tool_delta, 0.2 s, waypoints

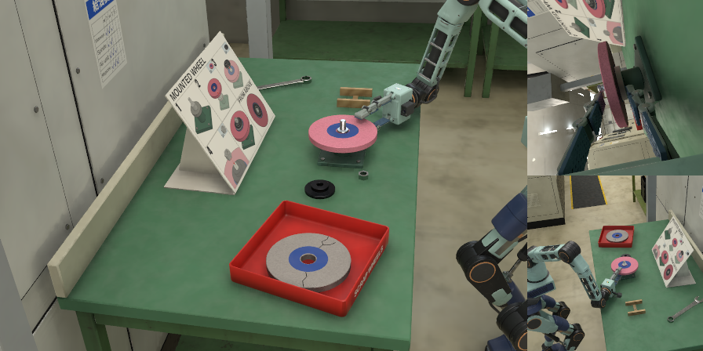R 223 865 1593, -73 -1 -69, -1 100 0, 40. Base. Camera 935, -3 54 84, 100 5 0

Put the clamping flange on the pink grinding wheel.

R500499466500500500500
